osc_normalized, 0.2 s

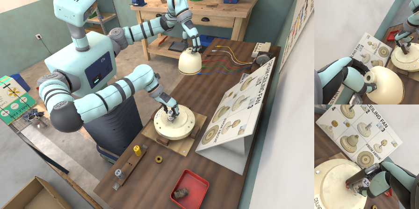R 566 -78 119, 0 0 -100, 99 -12 0, 20, tips 11 21 105, 20 53 106, 4 54 105. L 568 160 293, 0 0 -100, -88 48 0, 28, tips 13 -19 105, 18 -59 105, 4 -59 105. Base. Camera 769 -466 646, -39 57 -72, 89 45 -13

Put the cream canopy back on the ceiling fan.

[0.000, -0.004, 0.030, 0.000, 0.000, 0.000, 0.46, -0.001, -0.012, 0.002, 0.001, 0.008, -0.001, -0.001, 0.011, 0.001, 0.000, 0.000, 0.000, 0.000, 0.000, 0.000, 0.68, 0.000, 0.000, 0.000, 0.000, 0.000, 0.000, 0.000, 0.000, 0.000, 0.000, 0.000, 0.000]
